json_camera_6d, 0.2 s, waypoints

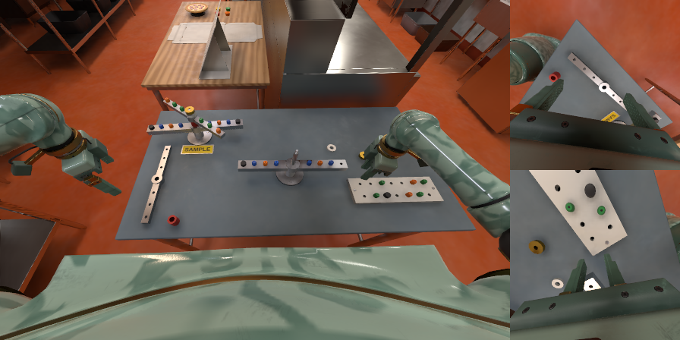R 377 5 602, 0 51 86, -32 81 -48, 34. L -403 13 493, 2 51 86, -52 -73 44, 110. Base. Camera 618, 0 -51 -86
{"right": {"position": [0.377, 0.005, 0.602], "rotation": [0.946, 0.280, -0.165, -0.325, 0.814, -0.481], "gripper": 0.034}, "left": {"position": [-0.403, 0.013, 0.493], "rotation": [-0.852, 0.458, -0.254, -0.523, -0.730, 0.439], "gripper": 0.110}, "base": [0.000, 0.000, 0.000]}

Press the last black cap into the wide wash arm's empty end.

{"right": {"position": [0.424, 0.035, 0.605], "rotation": [0.946, 0.276, -0.172, -0.325, 0.816, -0.478], "gripper": 0.034}, "left": {"position": [-0.403, 0.013, 0.494], "rotation": [-0.852, 0.457, -0.254, -0.523, -0.730, 0.439], "gripper": 0.110}, "base": [0.000, 0.000, 0.000]}
